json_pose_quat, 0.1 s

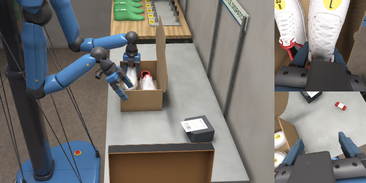R 431 -202 243, 57 -15 -81, -26 -97 0, 94. L 465 141 128, 0 0 -100, -98 17 0, 59. Base. Camera 408 -1440 1137, 5 81 -59, 100 -5 1
{"right": {"position": [0.431, -0.202, 0.243], "rotation": [0.040, 0.943, -0.126, 0.306], "gripper": 0.094}, "left": {"position": [0.465, 0.141, 0.128], "rotation": [0.001, -0.643, 0.766, -0.001], "gripper": 0.059}, "base": [0.000, 0.000, 0.000]}

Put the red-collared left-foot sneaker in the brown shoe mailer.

{"right": {"position": [0.430, -0.202, 0.243]}, "left": {"position": [0.464, 0.141, 0.088], "rotation": [-0.002, -0.642, 0.766, -0.001], "gripper": 0.046}}
